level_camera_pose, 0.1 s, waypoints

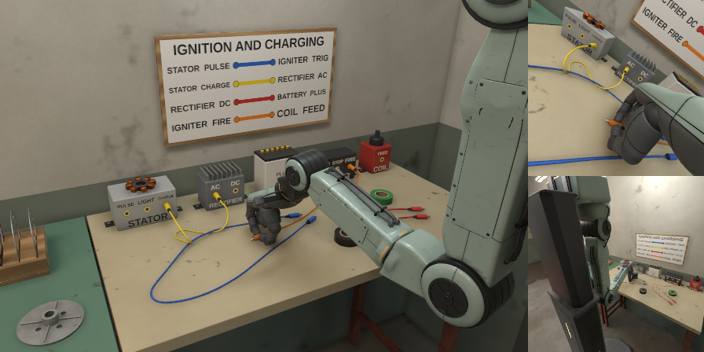R -2 566 868, -6 100 1, -47 -3 88, 0, tips 22 43 127, 25 66 130, 8 52 79, -13 49 71. Base. Camera 562, 0 42 91, 100 -1 0
R500641467494600501453497588000t500500500i500500500m500500500r500500500 B500500500

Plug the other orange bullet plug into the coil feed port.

R500638467494600501452496588000t504524486i506477483m500501498r500500498 B500500501
